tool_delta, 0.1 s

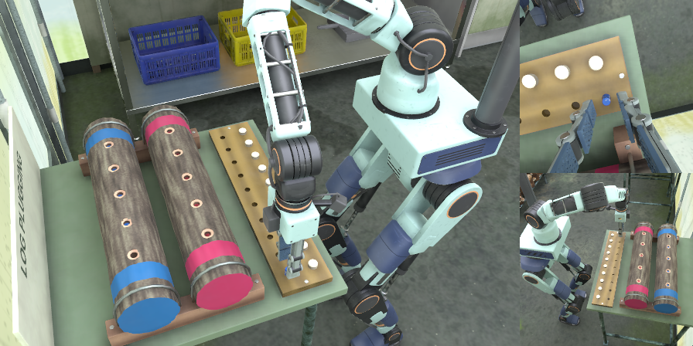R 55 825 574, -1 100 0, 35 0 -94, 34. Base. Camera 887, 0 71 70, 100 0 0

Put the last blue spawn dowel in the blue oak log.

R500500502 B500500500
